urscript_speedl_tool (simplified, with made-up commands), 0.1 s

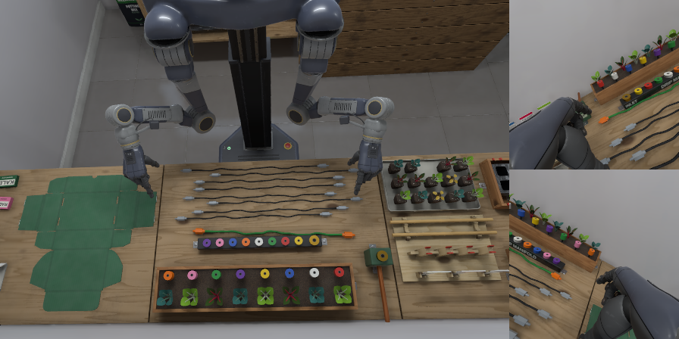R -394 972 355, 21 96 -17, 2 -18 -98, 72, tips 15 -12 123, 15 105 124, 6 44 75, -10 40 66, -21 39 59. L 276 986 357, -21 95 -24, -1 25 97, 72, tips 15 12 123, 15 -105 124, 6 -44 75, -10 -40 66, -21 -39 60. Base. Camera 1143, -5 93 37, 100 5 0

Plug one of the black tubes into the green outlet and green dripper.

right: speedl(in_tool([0.019, -0.033, 0.028, 0.10, -0.35, 0.00]), a=5)
right: rq_move(97)
right: set_thumb([0.001, 0.059, 0.005])
right: set_index([0.001, -0.086, -0.013])
right: set_middle([0.000, 0.000, 0.000])
right: set_ring([0.000, 0.000, 0.000])
right: set_little([0.000, 0.000, 0.000])
left: speedl(in_tool([0.020, 0.038, 0.020, -0.11, -0.39, 0.03]), a=5)
left: rq_move(97)
left: set_thumb([0.000, -0.059, 0.005])
left: set_index([0.001, 0.091, -0.012])
left: set_middle([0.000, 0.000, 0.000])
left: set_ring([0.000, 0.000, 0.000])
left: set_little([0.000, 0.000, 0.000])
set_base([0.000, 0.000, 0.00])
